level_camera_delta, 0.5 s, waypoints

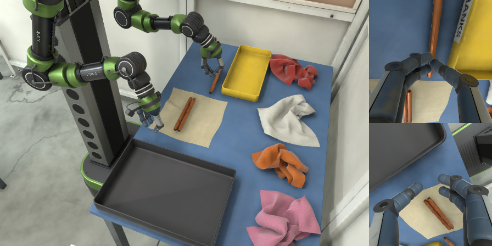R -116 795 680, 0 100 0, -68 0 73, 25, tips 0 -21 145, 12 21 146, -12 21 147. L 124 828 1011, 13 99 -4, 94 -13 -31, 0, tips 0 8 144, 12 -5 145, -12 -5 146. Base. Camera 892, 0 75 66, 100 0 0

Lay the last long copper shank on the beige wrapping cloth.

R500500500500500500501t500500500i500501501m500500501 L515527516503500512523t500513501i500485501m500485501 B500500500
